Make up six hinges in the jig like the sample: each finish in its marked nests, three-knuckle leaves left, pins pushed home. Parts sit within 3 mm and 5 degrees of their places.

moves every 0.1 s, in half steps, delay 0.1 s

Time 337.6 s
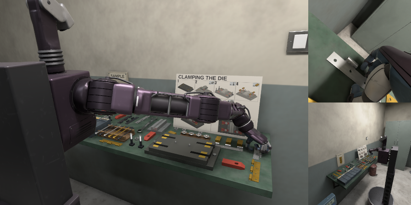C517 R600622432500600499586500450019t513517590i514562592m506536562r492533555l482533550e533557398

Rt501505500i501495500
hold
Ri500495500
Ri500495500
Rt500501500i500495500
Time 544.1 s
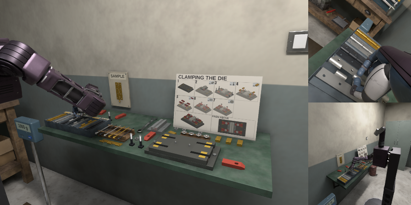C517 R379604517488599494413493548000t515529591i516545592m506538552r491536547l482535543e427564449

R499498499
hold
R497500500497498500500
R493504502493492505500
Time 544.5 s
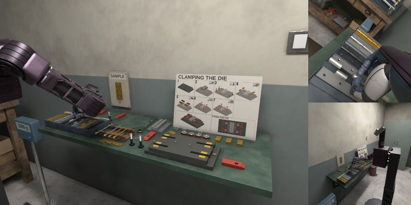C517 R379605517489599494413493548000t515529591i516545592m506538552r491536547l482535543e427564448

R490510502490488507500
R492514500488488508500e487490523
R492514500490492505500e492488520
R497512500494496503500e499488513
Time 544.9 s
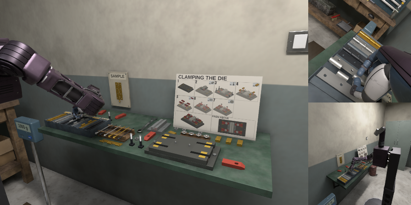C517 R377606517485598488410492543000t515529591i516545592m506538552r491536547l482535543e425564452

R497510500e503496506
R499504499e504498501
hold
hold
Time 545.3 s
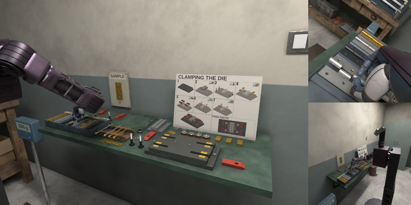C517 R377608517484598485409492542000t515529591i516545592m506538552r491536547l482535543e425562453

hold
R497502500
R497504500
R497506500
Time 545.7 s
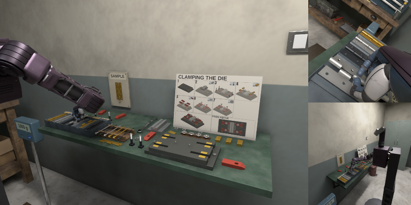C517 R377609517484598485410492542000t515529591i516545592m506538552r491536547l482535543e425562453

R497506500
R497506500
R497506500
hold
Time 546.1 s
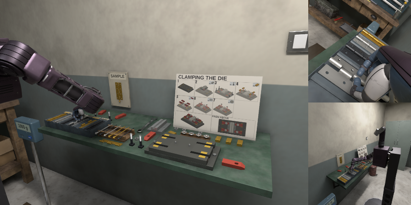C517 R377610517484598485410492542000t515529591i516545591m506538552r491536547l482535543e424563453

hold
hold
R497502500
R497506500
